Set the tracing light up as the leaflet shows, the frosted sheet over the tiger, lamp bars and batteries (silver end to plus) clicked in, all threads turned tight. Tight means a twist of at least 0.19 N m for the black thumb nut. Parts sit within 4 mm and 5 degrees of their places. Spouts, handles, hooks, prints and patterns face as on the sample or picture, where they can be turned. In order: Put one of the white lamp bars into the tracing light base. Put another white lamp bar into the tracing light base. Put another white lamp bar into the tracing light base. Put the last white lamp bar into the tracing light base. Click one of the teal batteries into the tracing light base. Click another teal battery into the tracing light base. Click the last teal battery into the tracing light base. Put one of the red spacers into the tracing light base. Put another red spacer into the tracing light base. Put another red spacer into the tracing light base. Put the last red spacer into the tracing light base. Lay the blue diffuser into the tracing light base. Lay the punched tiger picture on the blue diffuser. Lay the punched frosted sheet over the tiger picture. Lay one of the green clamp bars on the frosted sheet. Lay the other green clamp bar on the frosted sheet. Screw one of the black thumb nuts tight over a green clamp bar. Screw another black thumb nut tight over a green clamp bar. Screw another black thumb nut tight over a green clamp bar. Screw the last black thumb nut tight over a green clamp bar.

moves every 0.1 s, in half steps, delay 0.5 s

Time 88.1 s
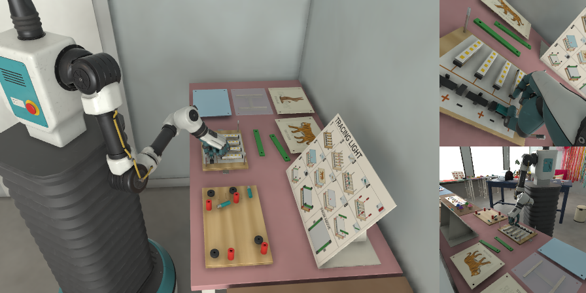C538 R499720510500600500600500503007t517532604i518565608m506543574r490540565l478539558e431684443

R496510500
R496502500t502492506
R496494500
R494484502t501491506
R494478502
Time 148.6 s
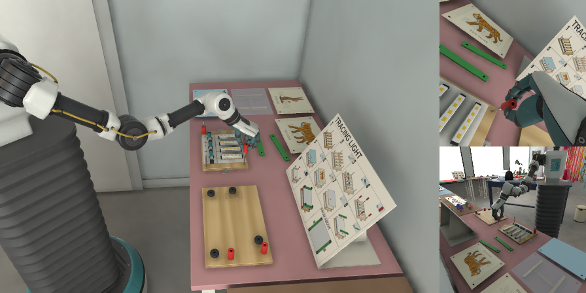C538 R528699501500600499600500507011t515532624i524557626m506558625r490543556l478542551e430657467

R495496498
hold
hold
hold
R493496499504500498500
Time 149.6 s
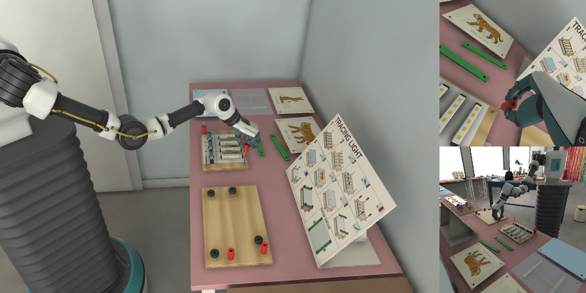C538 R528699501500600499600500507011t515531624i524557626m507558625r490543556l478542551e430658466

R496508502
R496508500
R496504500
hold
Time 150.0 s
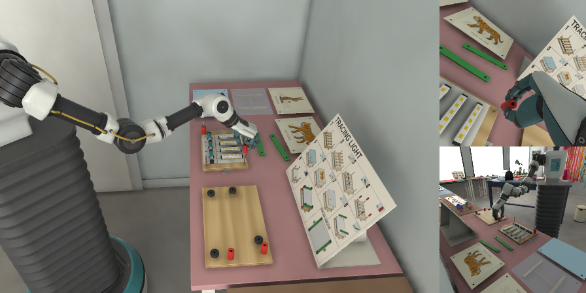C538 R527700501501600502600499507011t516531624i524557626m507558625r490543556l478542551e429659465

hold
R497508499
R497520499
R496534502
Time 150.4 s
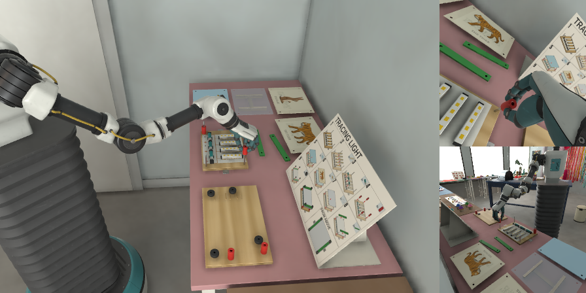C538 R527702501501600502600499507011t516531624i524557626m507558625r490543556l478542551e429660465

R496540502
R496542502
R497538499
R497526499
R497516499
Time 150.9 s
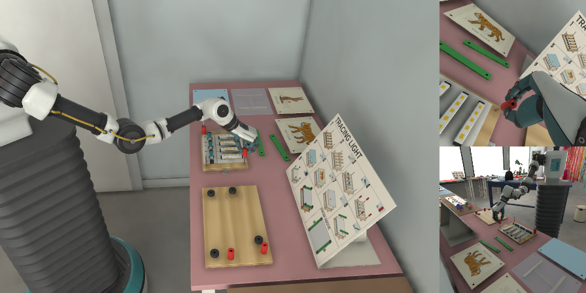C538 R527704501501600502600499507011t516531624i524557626m507558625r490543556l478542551e428660465

hold
hold
R496496500
hold
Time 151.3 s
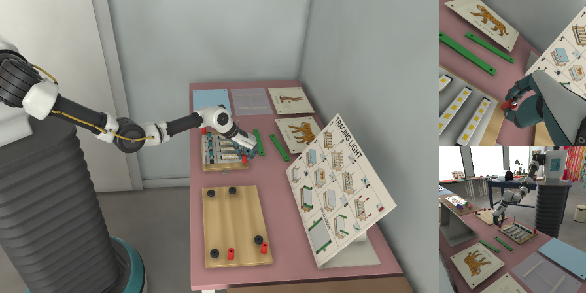C538 R527714501501600502600499507011t516531624i524557626m507558625r490543556l478542551e428660466

Rt501510498m499497499
R498496501t500505499i499497499m500498499
R498498501t501500500i500499500m501500500
Rt501498500i500502500m501502500
Rt501496500i500504500m500504500
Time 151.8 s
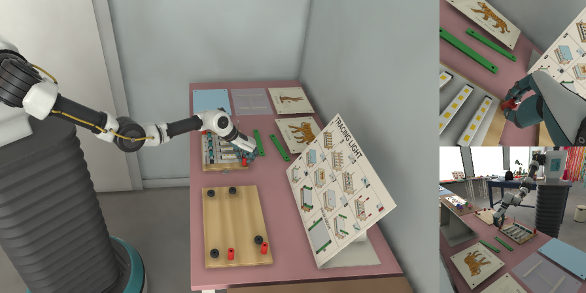C538 R527715501501600502600499507011t516531624i524557626m507558625r490543556l478542551e428660466

R496486500t500491500i501513500m500511500r500499502l500499501
R496466500i499513500m499511500r501497503l501497503
R497440497t499497500i499508500m499507500r500499505l501498505
R497422497r500499504
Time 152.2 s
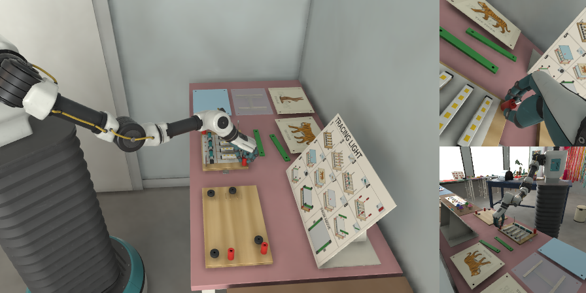C538 R527716501501600502600499507014t516530624i524558626m507559625r490543556l478542551e428660467

R494418481500506500500i500499500r500501505l500500502
R490420454500516500500r500499505l500501503
R486444424500528500500
R484472403499534503500r500499503l500500503
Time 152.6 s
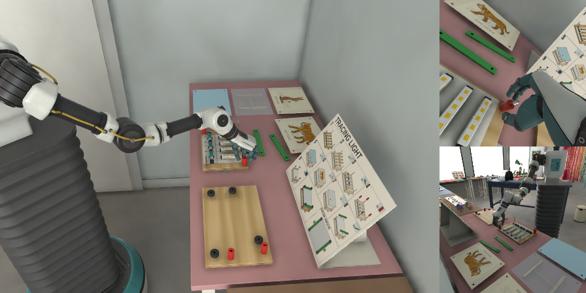C538 R527712501501600502600499507033t516522624i524570626m507570625r490541558l478540553e428660466

R481498391499538503500
R480508389499540503500
R480512389500542500500
R481512391500540500500
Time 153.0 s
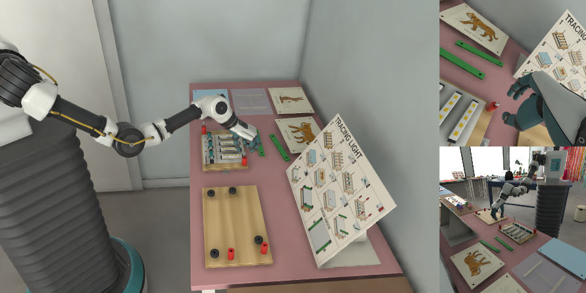C538 R526696493502600502600498498032t515523624i524570626m506570625r490540565l478540557e428662459

R481512391498540501500
R480510389498540501500
R482510388498540501500
R481510387501540502500
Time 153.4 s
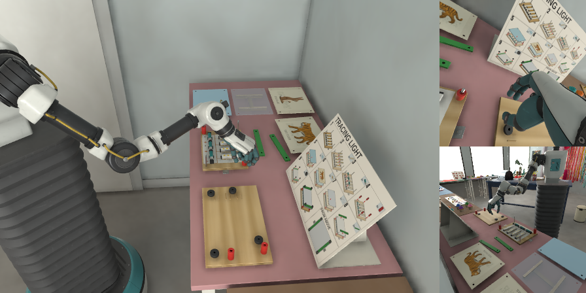C538 R523697474501600501597499475032t515523624i524570626m506570625r490540566l478539559e427665448

R480510389501540502500
R481512391498540501500
R481512391498540501500
R481512391500540500500
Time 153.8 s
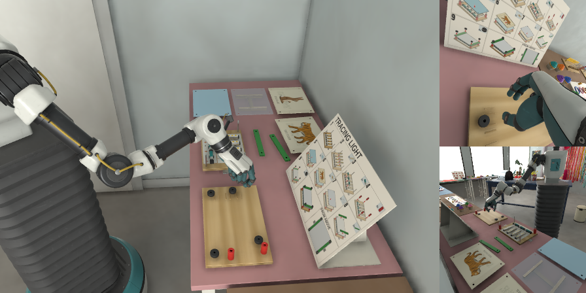C538 R519700453501600500586499449032t515523624i524570626m506570625r490540566l478539559e425666432

R481510391500538500500
R481510391501538502500
R482508399499536503500
R485508411498534501500
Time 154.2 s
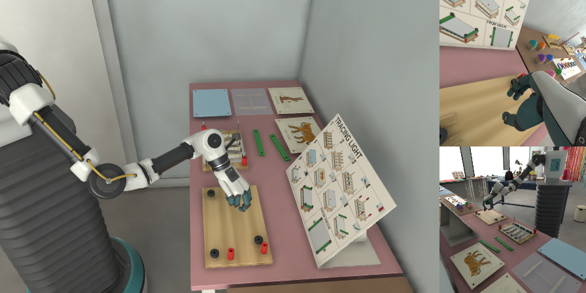C538 R515704428501600500567500426032t515523624i524570626m506570625r490540566l478539559e424661413

R487510432498526501500
R490514454500518500500
R494512474500510500500
R495508489
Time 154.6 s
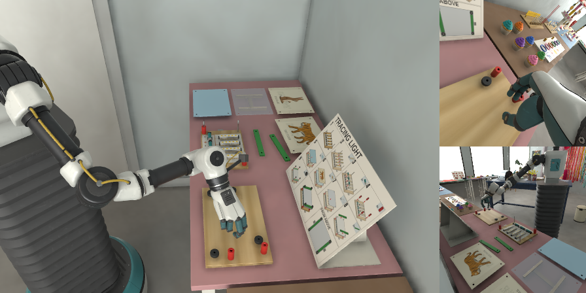C538 R513706410500600501549501413032t515523624i524570626m506570625r490540566l478539559e424655403

R497500499
hold
hold
hold
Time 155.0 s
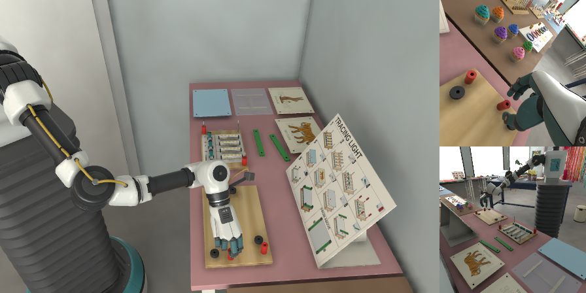C538 R510709396500600501533500406032t515523624i524570626m506570625r490540566l478539559e424650397

hold
R499496503
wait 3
R499498503500498500500
R502502504498496501500
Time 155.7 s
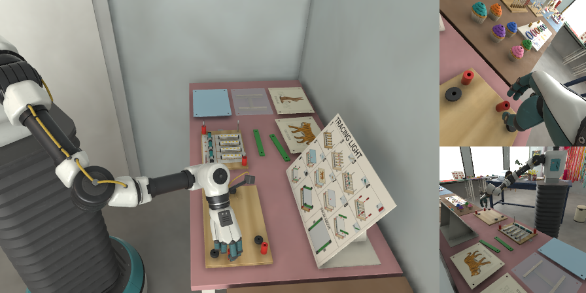C538 R510710396500600500533500405032t515523624i524570626m506570625r490540566l478539559e424650397

R502514504
R499522503
R496522502
R498510501
R498502501
R496498502
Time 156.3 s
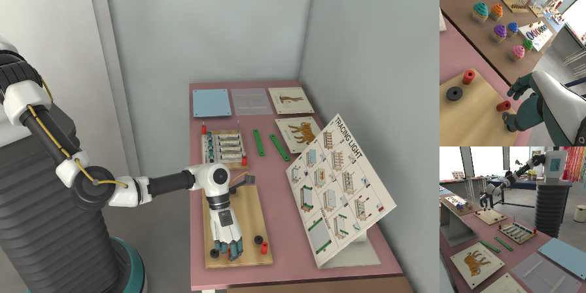C538 R511710396500600500534500406032t515523624i524570626m506570625r490540566l478539559e424652399

hold
hold
hold
Rt500505500i500494500m500495500
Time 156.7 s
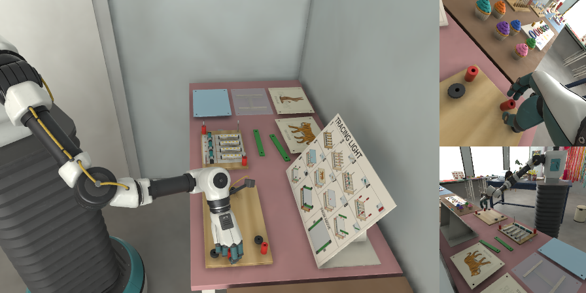C538 R511714397499600500534500406032t515523624i524570626m506570625r490540566l478539559e423654401

hold
Rt500505500i500493500m500495500
Rt500504500i500493500m500495500
Rt500504500i500493500m500495500
Rt500504500i500493499m500495500
Rt500504500i500493499m500495500
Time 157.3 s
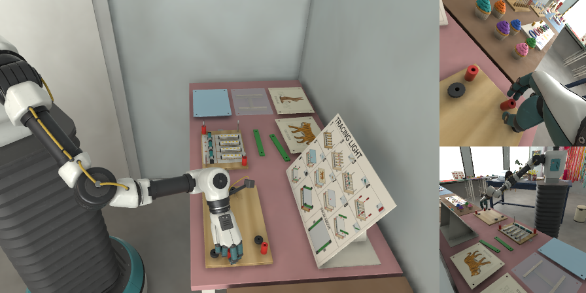C538 R511715397500600500534500406030t515524624i524569626m506569625r490540566l478539559e423654401

Rt500499500i500498499m500495500
Rm500495500
Rt501505499i499497499m500499499
Rt501512497i499495499m500499499r500500498l501500499
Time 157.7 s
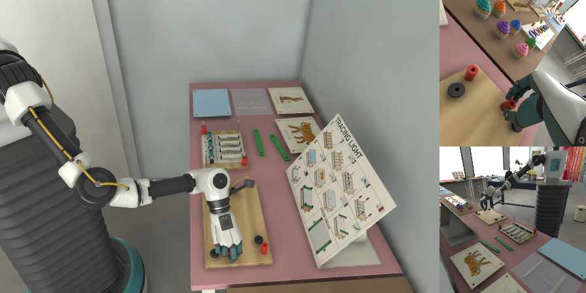C538 R511715397500600500534500406015t515530624i524559626m506562625r490540566l478539559e423654401

Rt501515496i498493498m500498498r500500497l501501497
Rm500496498
Rt501511497r500500497
Rm500495498r500500497l500500498
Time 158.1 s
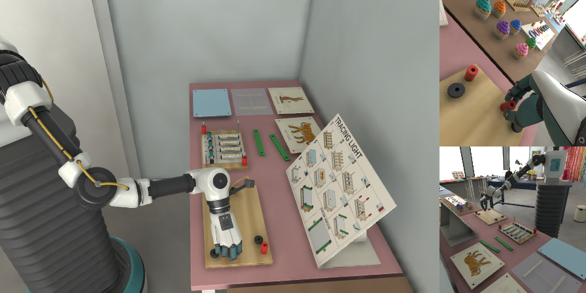C538 R511714397500600500534500406014t515528625i524557625m506557626r490540566l478539559e423654401

Rl500500498
Rr500500497l500500498
R499494503
R497482508r500501497l500501498
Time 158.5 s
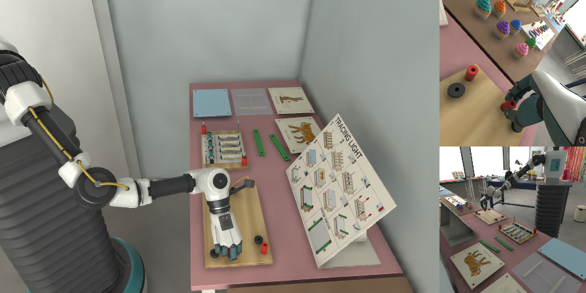C538 R511715397500600500534500406011t514532624i524557626m506559625r490540563l479540556e423654401

R495468519
R490466543500496500500
R483474570500494500500t502511498r500501498l500501498
R476480594500494500500
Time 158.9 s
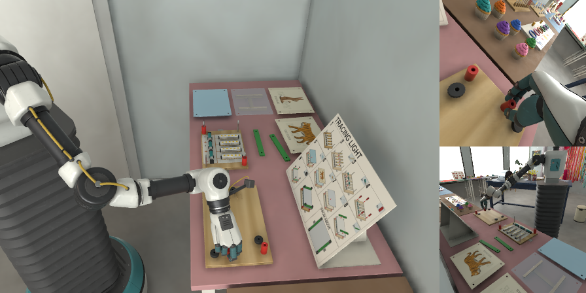C538 R511715397500600500534500406011t514532624i524557626m506558625r490540560l479540554e423654401

R473480608500492500500
R473480617500492500500t502511497r499501499
R472480620500490500500t502513496i498492497m500494497
R472480622501492502500t503514495i498491497r499502499
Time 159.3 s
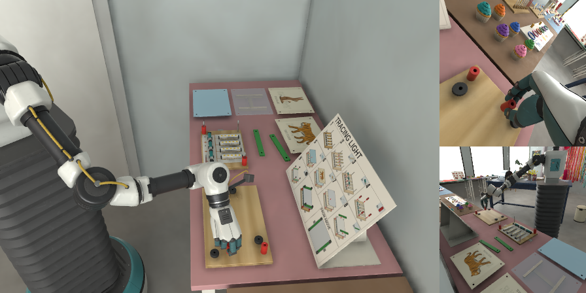C538 R510710400500600500535500406011t514532624i524557626m506558625r490541558l478541553e423653400

R472480620501492502500t503515495m499493497
R472480620500492500500t502511497i499493498m499495498
R472480620500490500500
R472480620500490500500
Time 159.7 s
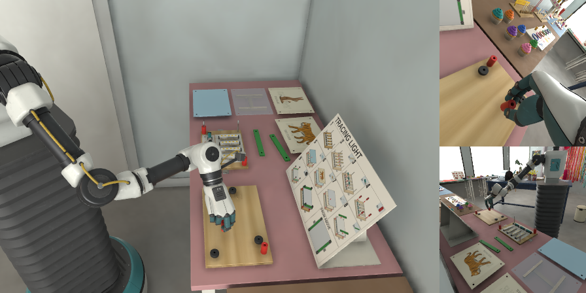C538 R505707423500600499540499408011t514532625i524557626m506558625r490542556l478542551e421663413

R472478620500490500500
R471480618500492500500
R473480617500492500500
R473480617500492500500
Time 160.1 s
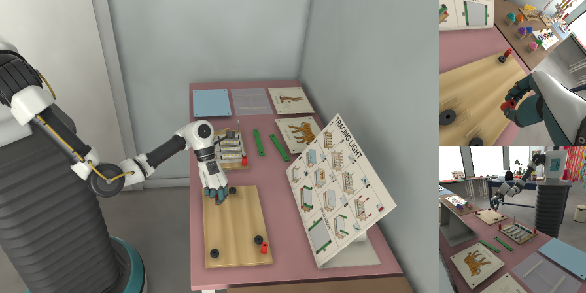C538 R500703446500600499545500411010t515532624i524557626m506558625r490543556l478542551e418671433

R473478613500492500500
R475480601502492499500
R477486585502492499500
R483496563
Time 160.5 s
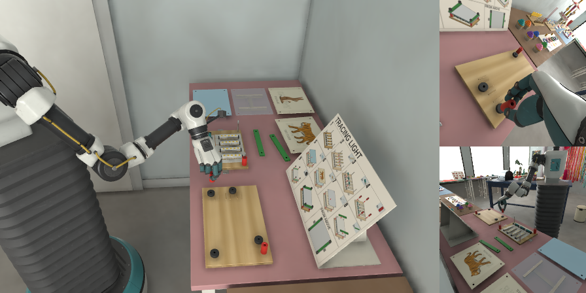C538 R495700470499600499551500414011t515532625i525557626m505558625r490543556l478542551e414673455

R487504542
R493506520500498500500
hold
hold
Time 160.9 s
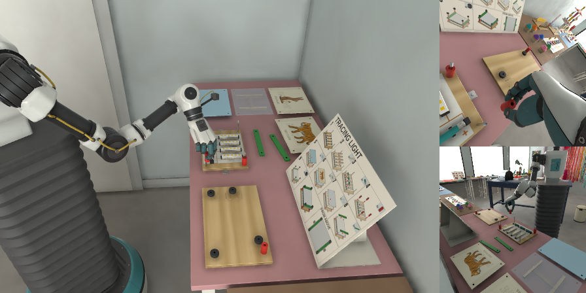C538 R491697489499600499555500416011t515532625i525557626m505558625r490543556l478542551e412671469

hold
hold
hold
R497496497
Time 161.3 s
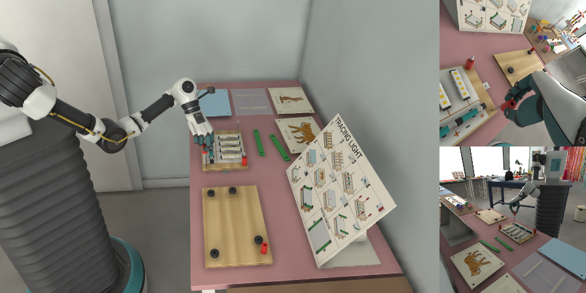C538 R489697499499600499557500418011t515532625i525557626m505558625r490543556l478542551e409669477

hold
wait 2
R497498499504502494500
R499500498507504491500
R499504498507504491500
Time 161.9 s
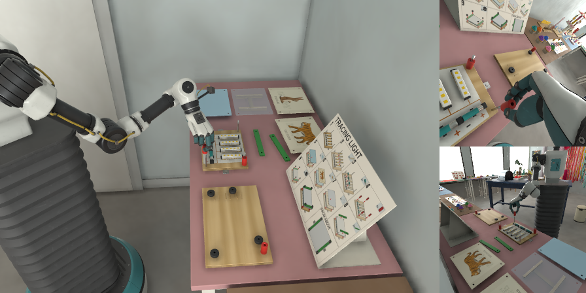C538 R489697498499600499558500418011t515532625i525557626m505558625r490543556l478542551e409669476

R499506498
R497508499
R498508501
R498510501
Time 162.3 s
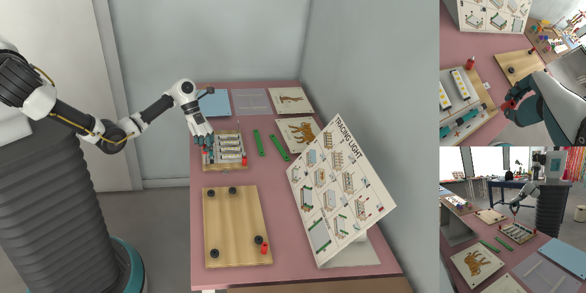C538 R489698498502600501557500418011t515532625i525557626m505558625r490543556l478542551e409669476

R496508502
R496504500
hold
hold
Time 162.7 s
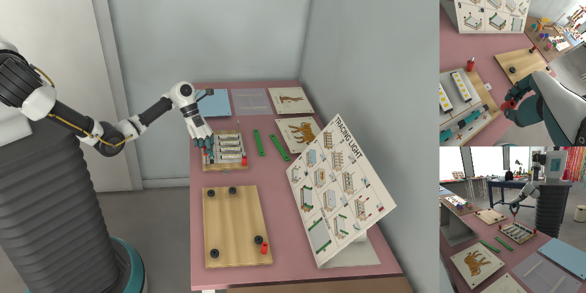C538 R489700498504600503556500417011t515532625i525557626m505558625r490543556l478542551e408671474

hold
R498508501
R497520499
R497536499t501511497i498492497m501496498
